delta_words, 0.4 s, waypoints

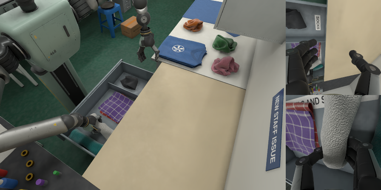R -328 901 421, 19 93 31, -45 37 -81, 26, tips 0 -22 144, 23 21 147, 0 21 146, -23 21 147. L 14 640 742, 13 95 -30, 87 -25 -43, 79, tips 0 49 145, 23 -47 147, 0 -47 147, -23 -48 147. Base. Camera 1592, -4 81 59, 100 4 0

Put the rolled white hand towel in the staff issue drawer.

R left 1 down 1 near 2 tipaway 0 close 1t500500499i500499500m500500500r500499500 L right 0 open 1t500500500i500499500m500500500r500500500 B500500500
